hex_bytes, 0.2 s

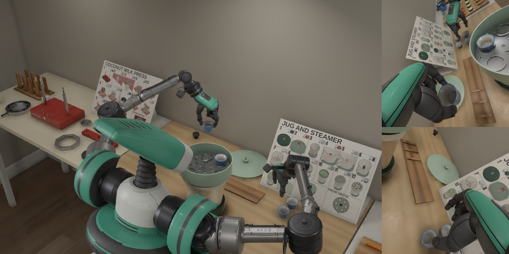R 318 1097 1278, -1 100 0, -15 0 99, 41, tips 14 8 124, 15 85 125, 6 44 74, -10 40 66, -22 39 59. L 57 959 1526, 1 100 0, -94 1 35, 27, tips 15 -17 124, 16 -73 125, 7 -45 63, -10 -43 56, -22 -42 51. Base. Camera 1234, -1 54 84, 100 2 0

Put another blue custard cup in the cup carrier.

73D7899DF7FF8028629128008008008008008008008008008008008008008008009C17DE75980D7FE9C9E15800800800800800800800800800800800800800800800800800800
